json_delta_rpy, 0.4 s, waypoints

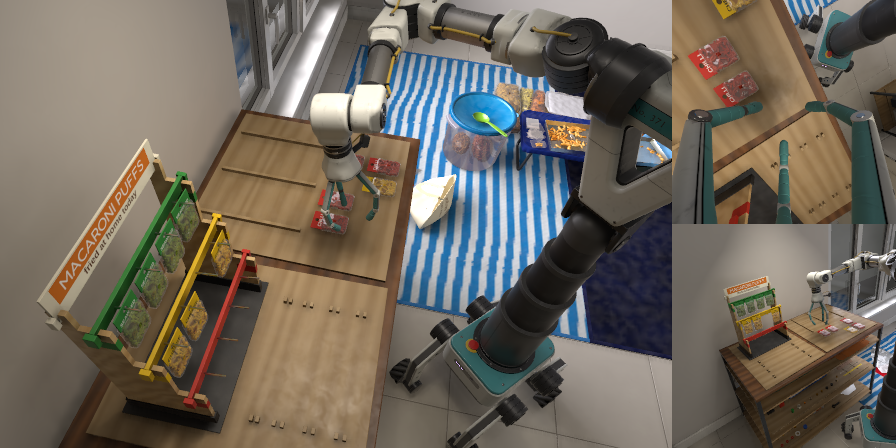R 404 -358 168, -13 14 -98, 27 96 10, 75, tips 0 -44 200, 38 22 200, -38 22 200. Base. Camera 844 189 1020, -37 -50 -79, -83 55 4

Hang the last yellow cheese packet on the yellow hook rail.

{"arm": {"position": {"x": -143.1, "y": -85.0, "z": -23.0}, "rotation": {"roll": 12.0, "pitch": 12.0, "yaw": 0.8}, "thumb": {"thumb_x": 0.0, "thumb_y": -0.2, "thumb_z": 0.0}, "index": {"index_x": 0.2, "index_y": 0.2, "index_z": 0.0}, "middle": {"middle_x": 0.0, "middle_y": -0.1, "middle_z": 0.0}}, "base": {"forward": 0.0, "left": -0.1, "turn_left": 0.0}}
